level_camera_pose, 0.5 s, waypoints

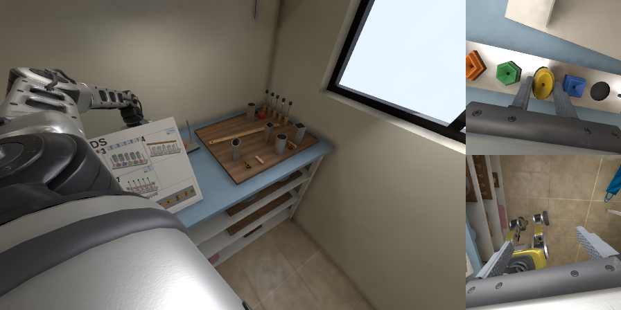R 293 128 -69, 0 100 0, 73 0 -68, 110. L -350 467 518, 14 97 -19, -80 0 -60, 36. Base. Head 43 44. Camera 534, 0 69 72, 100 0 0
R573532233500600500573500432110 L413617380514597481420500440036 B500500500 E500500

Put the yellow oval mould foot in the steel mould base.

L413623380515597481420500439025 B501500500
